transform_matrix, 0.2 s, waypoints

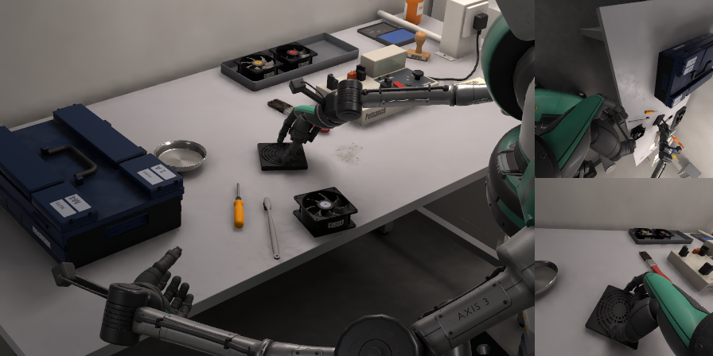R 439 -587 30, 46 9 -88, 22 -98 1, 43, tips 16 7 124, 15 86 125, 6 44 75, -10 40 66, -21 39 60. L 562 17 156, -28 -96 7, -23 14 96, 40, tips 15 -19 124, 21 -74 125, 4 -74 125, -13 -75 122, -27 -77 109. Camera 350 1046 965, 6 -85 -53, -99 -10 4
right matrix: 0.861 0.220 0.458 0.439 0.199 -0.975 0.094 -0.587 0.467 0.010 -0.884 0.030; gripper: 0.043; thumb: 0.016 0.007 0.124; index: 0.015 0.086 0.125; middle: 0.006 0.044 0.075; ring: -0.010 0.040 0.066; little: -0.021 0.039 0.060
left matrix: 0.931 -0.227 -0.285 0.562 -0.257 0.143 -0.956 0.017 0.258 0.963 0.074 0.156; gripper: 0.040; thumb: 0.015 -0.019 0.124; index: 0.021 -0.074 0.125; middle: 0.004 -0.074 0.125; ring: -0.013 -0.075 0.122; little: -0.027 -0.077 0.109

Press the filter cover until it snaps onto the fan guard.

right matrix: 0.866 0.218 0.449 0.439 0.197 -0.976 0.093 -0.587 0.459 0.008 -0.889 0.010; thumb: 0.015 0.008 0.125; index: 0.015 0.085 0.125; little: -0.021 0.039 0.059
left matrix: 0.932 -0.225 -0.284 0.564 -0.257 0.141 -0.956 0.016 0.255 0.964 0.073 0.155; gripper: 0.039; ring: -0.012 -0.075 0.122; little: -0.027 -0.076 0.109
